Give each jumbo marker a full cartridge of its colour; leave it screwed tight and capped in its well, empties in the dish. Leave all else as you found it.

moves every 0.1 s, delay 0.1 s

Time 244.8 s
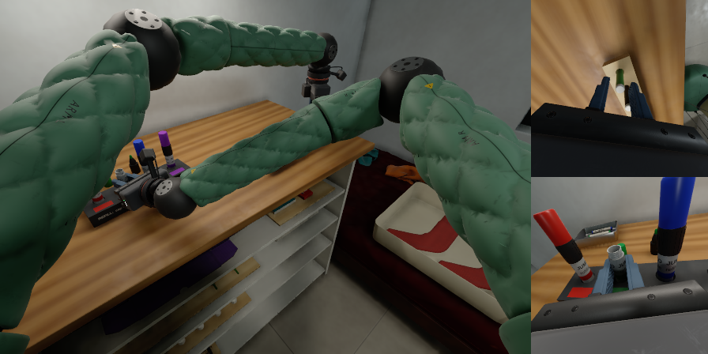C537 R413596375416517551552500585020e572535363 L545588446500600500515500401026e455517357

hold
hold
L500497499
L500490499
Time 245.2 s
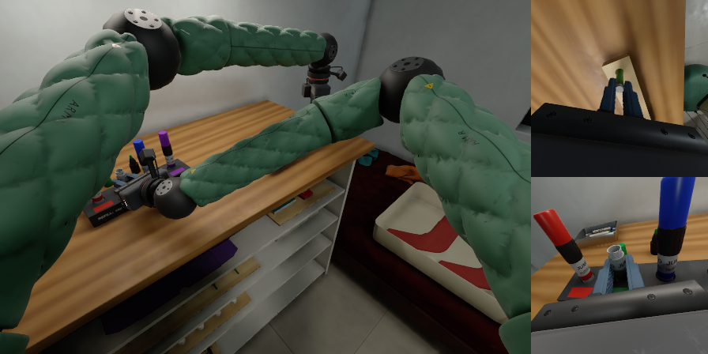C537 R413596375416517551552500585020e572535363 L545587446500600500515500401012e455517357

L500481499e510500498
L499468499e510494496
L497457498500501500500e508491495
L491450497500504500500e502489496
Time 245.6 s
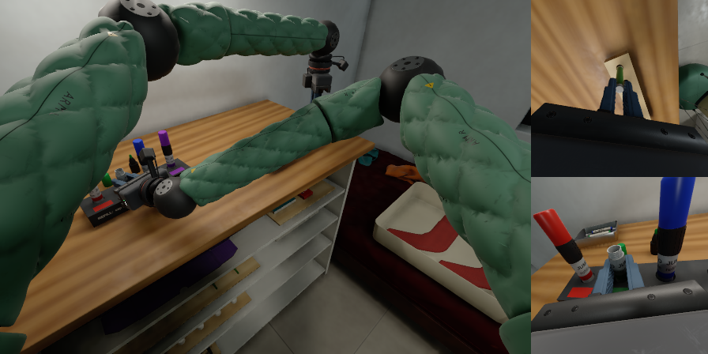C537 R412595375416517551552500585020e572535363 L545575446500600500514500401012e456511355

L482450497500507500500e494489496
L468455495500512500500e480488497
L456465493500518500500e466490497
L445475492500522500500e454494497
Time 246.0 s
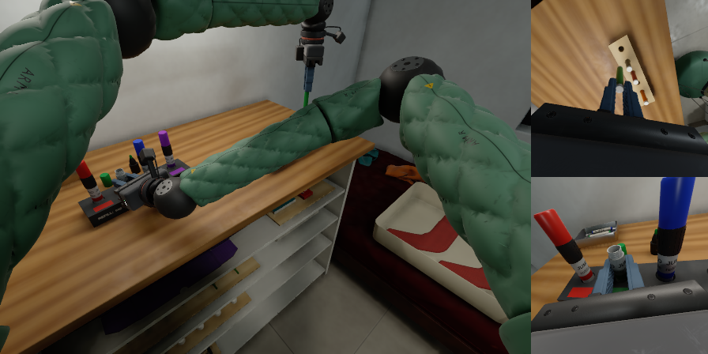C537 R412595375416517551552500585020e572535364 L533558444500600500497500400012e445502352

L437484491500525500500e446500497
L435491491499526500500e445505496
L434492490499527500500e445506494
L436493488499527500500e447507492
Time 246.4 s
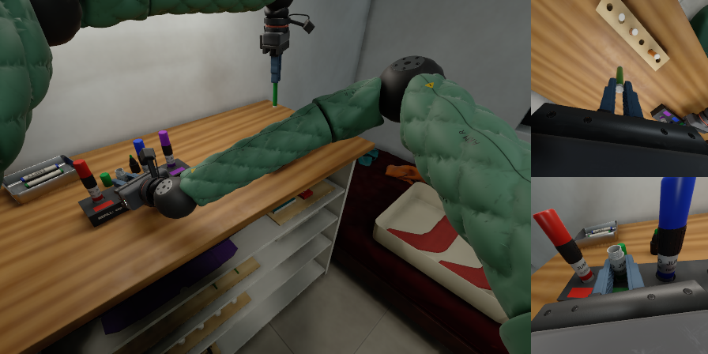C537 R413595375416517551552500585020e573535363 L506553441500600500460500408012e419499348

L436493485500527500500e446508489
L438493482500528501500e448509486
L440492478500528501500e449509484
L443492473499528500500e449510481
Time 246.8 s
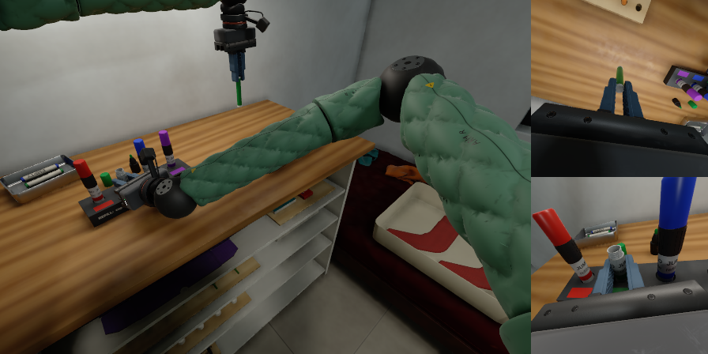C537 R413595375416517552552500585020e573535363 L479550434500600501426501432012e393500340

L443492469499528500500e448511478
L446493464499528501500e449513475
L449492461500528501500e451512472
L453492457500528500500e453513470
